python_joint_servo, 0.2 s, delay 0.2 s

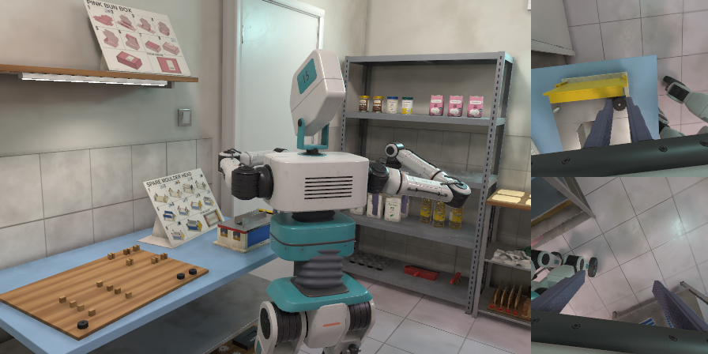R joints -58 68 84 135 99 -115 25, 220 -439 172, 0 0 -100, 0 -100 0, 128. L joints 93 0 -90 66 -87 91 -166, 496 -48 117, 0 0 -100, -80 -60 0, 25. Torso joints 379. Base. Camera -1252 620 635, 93 -32 -19, -32 -95 3
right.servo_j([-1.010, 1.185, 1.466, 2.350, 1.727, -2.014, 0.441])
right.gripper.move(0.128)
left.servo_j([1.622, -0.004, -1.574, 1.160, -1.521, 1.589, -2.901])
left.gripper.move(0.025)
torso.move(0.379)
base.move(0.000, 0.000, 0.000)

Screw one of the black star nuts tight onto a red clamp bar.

left.servo_j([1.624, -0.005, -1.573, 1.158, -1.519, 1.591, -2.902])
left.gripper.move(0.040)
